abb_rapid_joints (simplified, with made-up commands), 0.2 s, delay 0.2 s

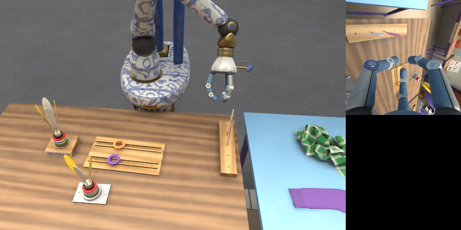R joints -14 17 57 116 -60 59 137, 373 333 240, 58 -3 -81, 67 -54 50, 26, tips 0 -20 146, 18 10 146, -18 11 146. Torso joints 571. Base. Camera 1155 207 885, -72 -5 -69, -7 100 1
MoveAbsJ [-14.2,17.2,57.2,115.8,-59.7,59.2,137.2], v10, fine, tool0;
g_MoveTo 25.5;
Set_thumb [0.0,-20.4,146.2];
Set_index [17.9,10.2,146.3];
Set_middle [-18.3,10.7,146.3];
Set_torso [571.0];
Set_base [0.0,0.0,0.0];

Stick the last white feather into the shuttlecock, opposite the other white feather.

MoveAbsJ [-28.1,29.0,52.5,108.5,-66.8,66.6,146.1], v300, fine, tool0;
g_MoveTo 25.6;
Set_thumb [0.0,-20.5,146.2];
Set_index [18.1,10.1,146.3];
Set_middle [-18.4,10.7,146.2];
Set_base [-0.1,0.2,0.0];
